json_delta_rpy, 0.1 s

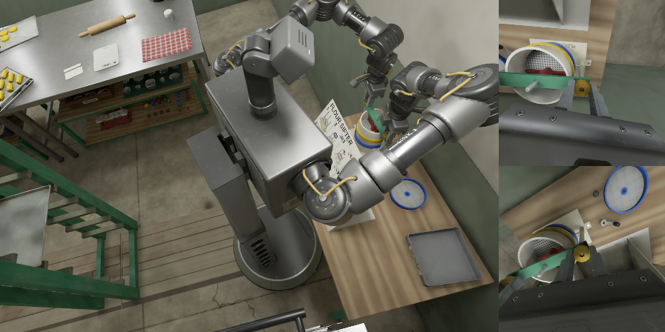R 504 -72 210, 0 0 -100, -45 -89 0, 28. L 547 92 210, 0 0 -100, 40 92 0, 27. Base. Camera -109 -432 1154, 10 48 -87, 87 -46 -15

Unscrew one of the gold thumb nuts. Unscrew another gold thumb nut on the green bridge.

{"right": {"rotation": {"roll": 0.0, "pitch": 0.0, "yaw": 1.4}, "grip": 0.39}, "left": {"position": {"x": -0.4, "y": -0.2, "z": 0.1}, "rotation": {"roll": -0.1, "pitch": -0.2, "yaw": 1.1}, "grip": 0.38}}
